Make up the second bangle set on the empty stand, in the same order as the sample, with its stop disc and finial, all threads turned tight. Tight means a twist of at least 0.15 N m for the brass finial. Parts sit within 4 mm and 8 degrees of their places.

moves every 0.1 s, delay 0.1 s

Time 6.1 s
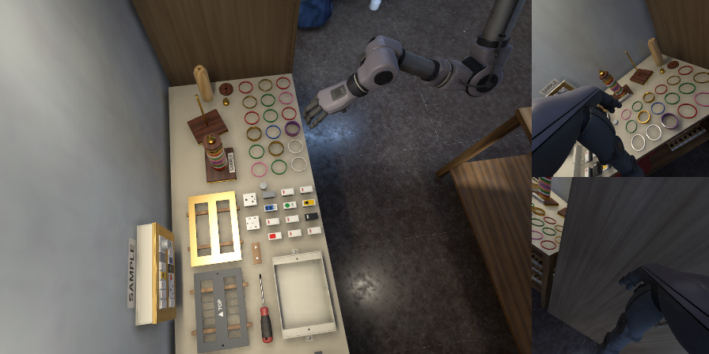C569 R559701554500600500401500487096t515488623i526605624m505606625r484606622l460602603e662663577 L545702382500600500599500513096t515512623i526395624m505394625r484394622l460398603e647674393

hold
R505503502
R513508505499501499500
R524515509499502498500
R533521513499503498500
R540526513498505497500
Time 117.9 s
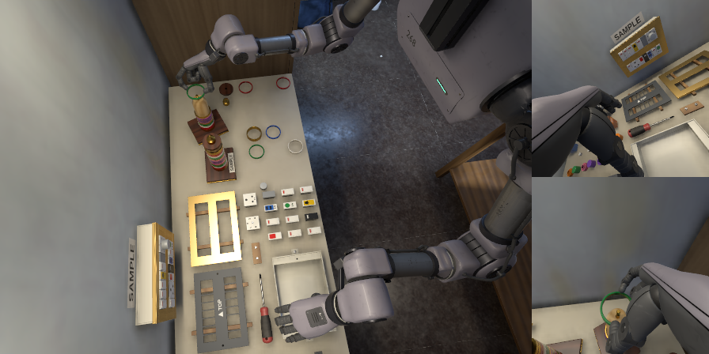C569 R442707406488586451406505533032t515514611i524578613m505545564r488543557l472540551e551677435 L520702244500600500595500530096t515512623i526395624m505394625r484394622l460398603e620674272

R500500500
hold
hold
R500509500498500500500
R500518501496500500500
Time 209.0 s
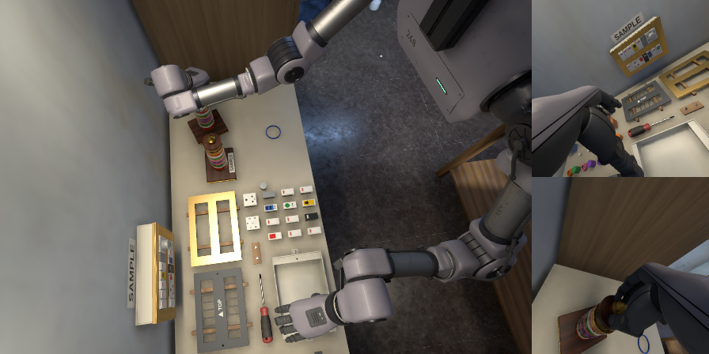C569 R441711406500600499522501597023t515527624i522565625m505566625r488542556l472540551e516660392 L520702244500600500595500530096t515512623i526395624m505394625r484394622l460398603e619674272

R501500500500440501500t500497500r500500501l500500501
R500500500500441501500i500502500m500501500r500499505l500499504
R500500500500441501500r500498506l500499504
R500500500500441501500i500501500r500498506l500499505
R501499501500440501500r500499505l500499504
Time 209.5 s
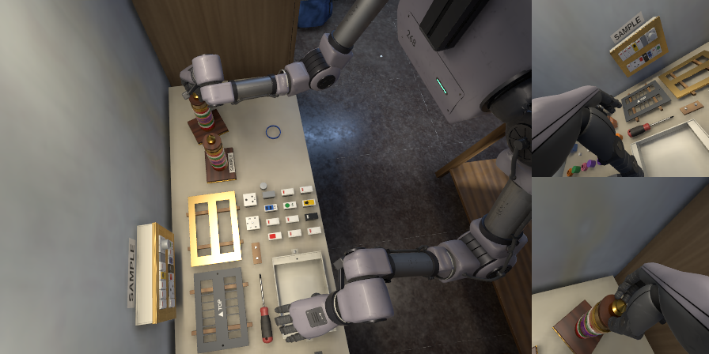C569 R441711406501600500425501567031t515523624i523570625m505570625r489541561l473539555e539676402 L520702244500600500595500530096t515512623i526395624m505394625r484394622l460398603e619674272

R500499500499440501500i500501500l500499503
R500499500499441501500
R500499500499441501500l500500501
R500499500498441501500
R500499501498440500500
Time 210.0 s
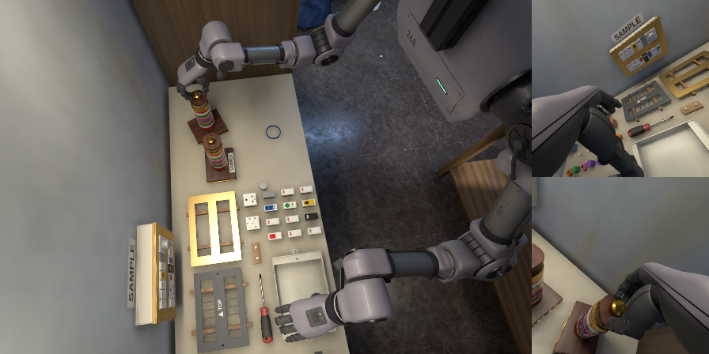C569 R442711406501600501406501466032t515523624i523571625m505570625r489540566l473538559e542676426 L520702244500600500595500530096t515512623i526395624m505394625r484394622l460398603e619674272

R500499501499442500500
R499498501499442500500
R499498501498442500500
R499498501498445499500
R500499499499456499500
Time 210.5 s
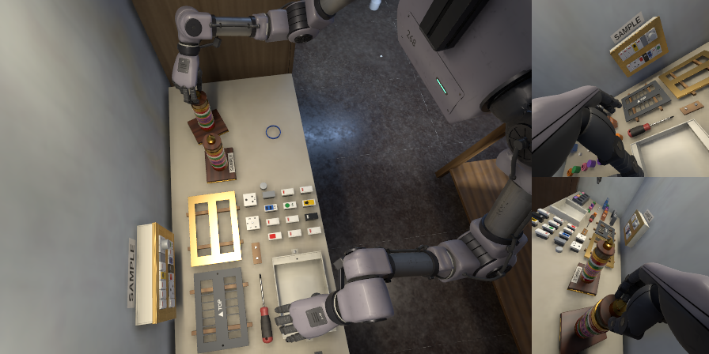C569 R442711407500600501486501401032t515523624i523571625m505570625r489540566l473538559e522664433 L520702244500600500595500530096t515512623i526395624m505394625r484394622l460398603e620674272

R500498498499471499500
R501500500500485499500
hold
R500500500
hold
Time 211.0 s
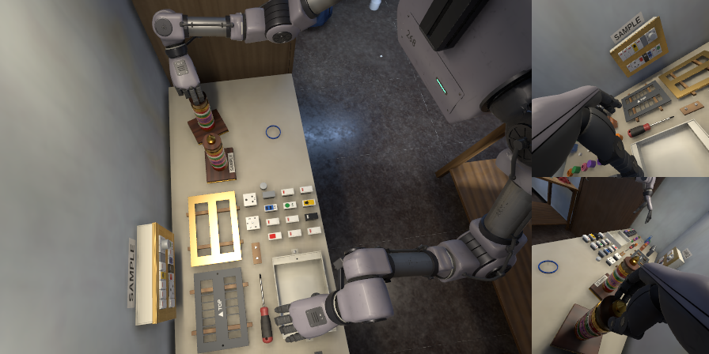C569 R442711406500600500533500406032t515523624i523571625m505570625r489540566l473538559e509655424 L520702244500600500595500530096t515512623i526395624m505394625r484394622l460398603e619674272

Rt500502500m500499500
Rt500505500i500496500m500495500
hold
R500500500500501500500t500504500i500496500m500495500
Rt500499500i500496500m500495500
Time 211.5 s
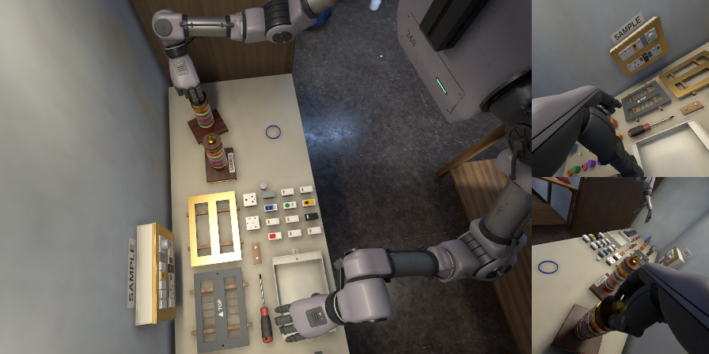C569 R442711406501600500533500406025t515527624i522567625m505566625r489540566l473538559e509655424 L520702244500600500595500530096t515512623i526395624m505394625r484394622l460398603e619674272

R500500500500501500500i500496500m500495500
R500500500500501500500i500496500m500501500
R500500500500502500500i500496500m500501499
R500500500500504500500i500498500
R500500500500509501500t501511498i500496499m500493498r500500499l500500499
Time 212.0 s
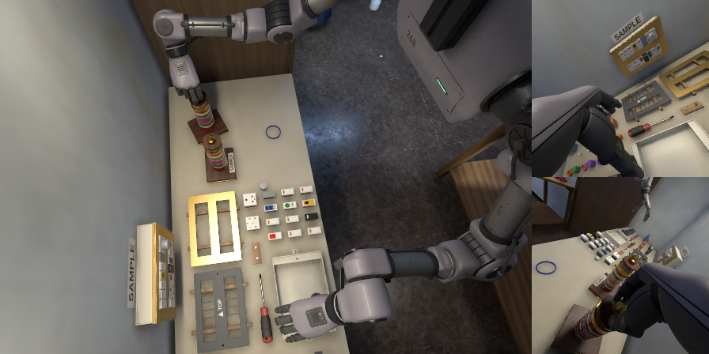C569 R442711406501600500530500405023t515526624i522563625m505565625r489540566l473538559e510656425 L520702244500600500595500530096t515512623i526395624m505394625r484394622l460398603e619674272

R500501500500516501500t502519495i499493497m500490497r500500497l500500497
R500502500500526500500t502516496
R499502500500536500500t502517495i499492498m500491497r500500497l500500498
R500502501500543500500t502520493i499491497m500490496r500500497l500500498
R500503500500546500500t502523492i499489496m500488495l500500498
